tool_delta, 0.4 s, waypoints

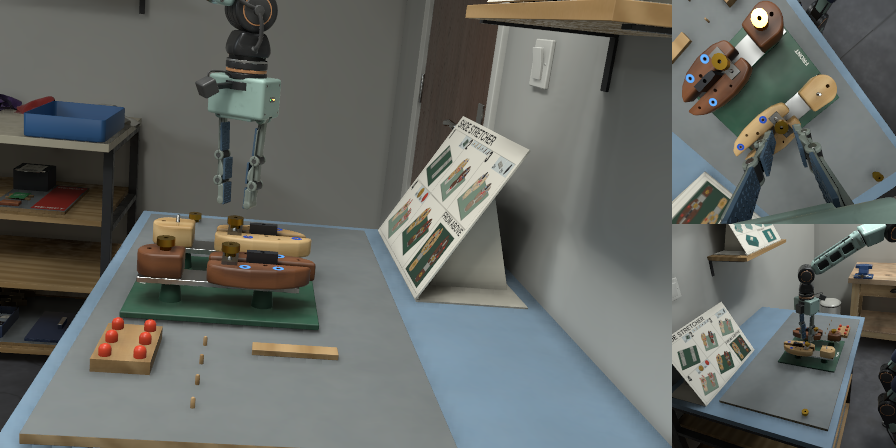R -128 277 1214, 0 100 0, -93 0 37, 33. Base. Camera 1229, 3 25 97, 99 -10 0

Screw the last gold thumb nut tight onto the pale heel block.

R499500500500501500500 B500546500
